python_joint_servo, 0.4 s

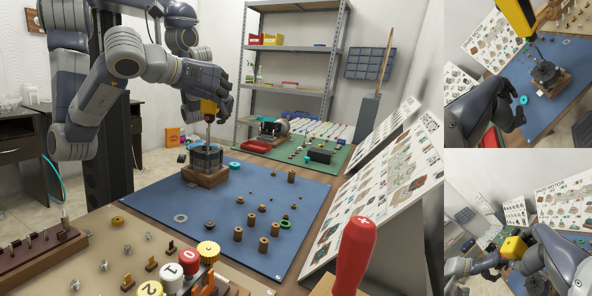R joints 35 21 -27 113 80 -89 31, 399 -44 282, -34 88 -34, 93 36 0, 36, tips 14 21 124, 20 72 126, 4 72 125, -13 72 122, -28 69 110. L joints 72 14 -103 141 1 -102 21, 324 101 143, 0 0 -100, -97 26 1, 9, tips 17 -30 106, 18 -65 108, 6 -43 74, -10 -40 66, -21 -39 59. Torso joints 619. Base. Camera 764 -585 332, -49 82 -32, 85 53 6
right.servo_j([0.607, 0.372, -0.465, 1.967, 1.399, -1.551, 0.547])
right.gripper.move(0.036)
right.move_thumb(0.014, 0.021, 0.124)
right.move_index(0.020, 0.072, 0.126)
right.move_middle(0.004, 0.072, 0.125)
right.move_ring(-0.013, 0.072, 0.122)
right.move_little(-0.028, 0.069, 0.110)
left.servo_j([1.262, 0.237, -1.799, 2.453, 0.020, -1.786, 0.364])
left.gripper.move(0.009)
left.move_thumb(0.017, -0.030, 0.106)
left.move_index(0.018, -0.065, 0.108)
left.move_middle(0.006, -0.043, 0.074)
left.move_ring(-0.010, -0.040, 0.066)
left.move_little(-0.021, -0.039, 0.059)
torso.move(0.619)
base.move(0.000, 0.000, 0.000)

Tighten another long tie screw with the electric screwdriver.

right.servo_j([0.605, 0.381, -0.463, 1.971, 1.402, -1.551, 0.559])
right.gripper.move(0.021)
right.move_thumb(0.015, 0.060, 0.109)
right.move_index(0.020, 0.051, 0.119)
right.move_middle(0.004, 0.060, 0.122)
right.move_ring(-0.012, 0.064, 0.120)
right.move_little(-0.026, 0.067, 0.110)
left.servo_j([1.264, 0.240, -1.804, 2.453, 0.021, -1.784, 0.367])
left.move_index(0.017, -0.064, 0.108)
left.move_middle(0.006, -0.044, 0.074)
left.move_ring(-0.010, -0.040, 0.065)
left.move_little(-0.021, -0.039, 0.060)
